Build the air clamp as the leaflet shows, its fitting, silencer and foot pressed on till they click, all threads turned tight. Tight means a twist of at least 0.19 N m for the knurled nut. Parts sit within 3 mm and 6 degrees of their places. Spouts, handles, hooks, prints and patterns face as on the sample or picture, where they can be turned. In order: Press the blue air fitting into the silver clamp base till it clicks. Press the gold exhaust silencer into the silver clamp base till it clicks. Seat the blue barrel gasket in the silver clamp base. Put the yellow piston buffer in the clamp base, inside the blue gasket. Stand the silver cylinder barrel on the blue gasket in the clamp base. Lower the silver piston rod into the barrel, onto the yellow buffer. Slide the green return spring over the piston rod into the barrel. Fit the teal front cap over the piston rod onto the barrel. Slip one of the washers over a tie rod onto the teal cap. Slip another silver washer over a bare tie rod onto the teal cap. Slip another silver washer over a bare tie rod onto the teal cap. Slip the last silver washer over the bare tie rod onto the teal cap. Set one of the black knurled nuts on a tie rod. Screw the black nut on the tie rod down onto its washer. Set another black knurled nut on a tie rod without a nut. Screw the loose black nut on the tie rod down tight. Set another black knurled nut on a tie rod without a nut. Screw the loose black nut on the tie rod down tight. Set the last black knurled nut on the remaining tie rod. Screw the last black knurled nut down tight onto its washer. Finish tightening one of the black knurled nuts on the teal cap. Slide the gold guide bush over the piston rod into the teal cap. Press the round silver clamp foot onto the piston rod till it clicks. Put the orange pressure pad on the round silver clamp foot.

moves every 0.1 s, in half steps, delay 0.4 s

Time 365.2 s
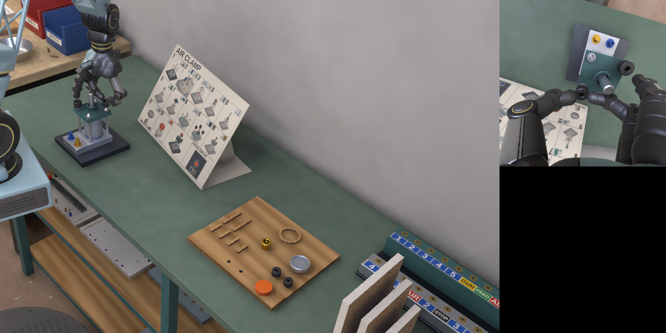C538 R412751644500600500418500557016t500478658i530595676m500518661r470603673e393593568

hold
R503502496502502500500
R503502496500508500500
R503502496500532500500
R503502496500558500500
R503502496500582500500
R503502496500594500500
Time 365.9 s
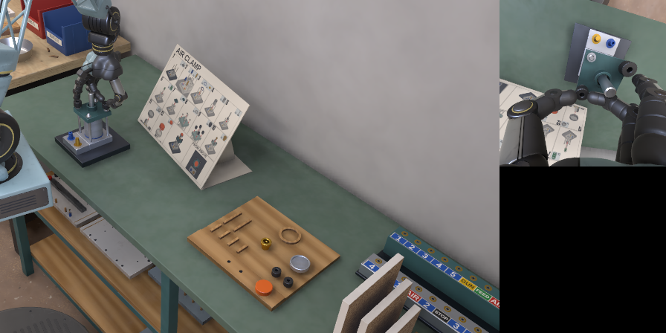C538 R412753645500600500418500557016t500478658i530595676m500518661r470603674e395594569

R501502496500600502500
R501502496500602500500
R501502496500602500500
R501502496500602500500
R501502496500602502500
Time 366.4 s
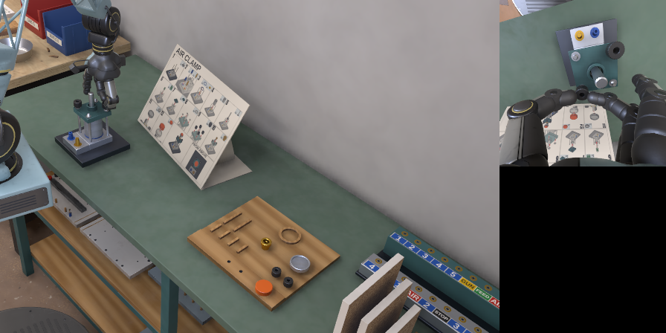C538 R412753645500600500458500591016t500478658i530595676m500518661r470603674e391593571

R498502498498602502500
R498502498498600500500
R498502498500570500500
R498502498500532500500
hold
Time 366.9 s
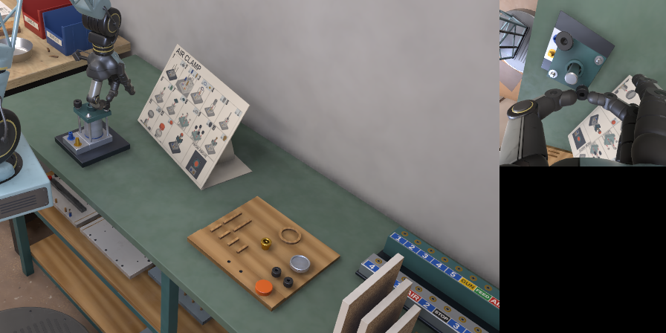C538 R412753645500600501544500590016t500478658i530595676m500518661r470603674e386593573

hold
R501502496500496500500t500511493m500484491
Rt500504498m500493497r500502499
R501502496500494502500t500499500m500499500r500501500
R503502496500490502500m500501500
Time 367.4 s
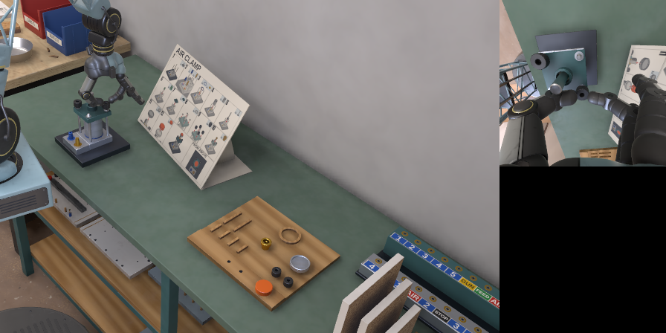C538 R412753645500600500582500558016t500479658i530595676m500518661r470603674e382593575

R503502496500470500500t500498500
R503502496500446500500t500498500m500501500r500499500
R502502498500422500500t500497500i500505497m500503500r500504498
R502502498500406500500t500498500m500503500r500503499
R502502498502400500500i500505498r500501500e512510523
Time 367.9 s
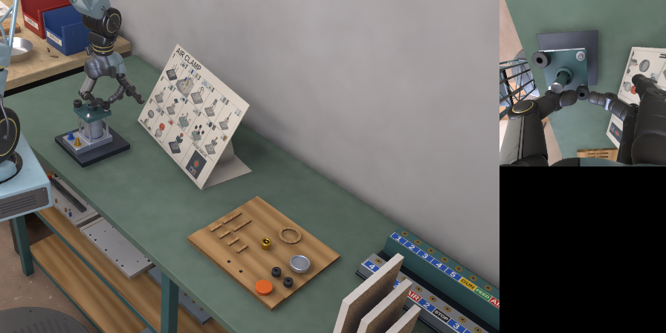C538 R412753644499600500579500561017t500478658i530595676m500519661r470603673e383593574

R502502498502398502500i500512494m500501499r500510493
R503502496500398502500t500501500i500514492m500499499r500513491
R505502497500400500500i500516489r500510493
R502500498500400500500i500515489r500506495
R502500498500400500500r500505496
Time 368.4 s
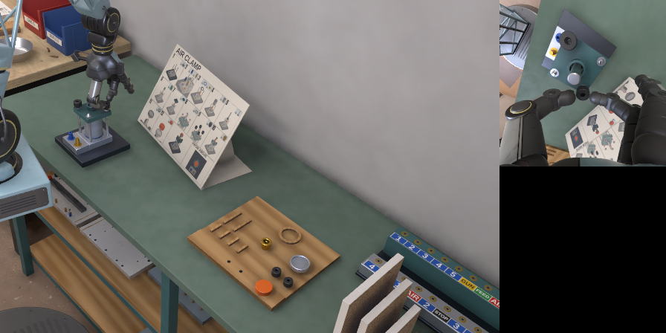C538 R412753644500600500524500597023t500476658i530600673m500522661r470606672e387593572

R502502498500402500500i500507494r500505496
R504502499502432502500
R503502496502470502500i500502498r500505495
Rr500505495
R502502498500500500500
